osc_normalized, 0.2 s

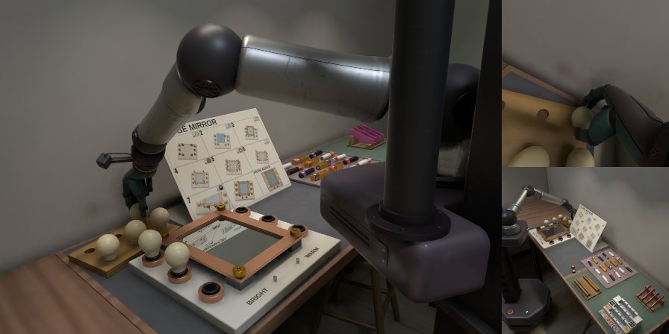R 532 505 62, 0 0 -100, 91 42 0, 43, tips 15 17 124, 24 74 125, 6 75 125, -10 40 66, -21 39 59. Base. Camera -377 409 436, 93 -22 -31, -25 -97 -6

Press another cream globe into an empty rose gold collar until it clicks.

[0.000, 0.000, 0.000, 0.000, 0.000, 0.000, 0.46, 0.006, 0.103, -0.012, -0.001, -0.043, -0.005, 0.000, -0.041, -0.016, 0.001, -0.001, -0.017, 0.004, 0.002, -0.015, 0.000, 0.000, 0.000]
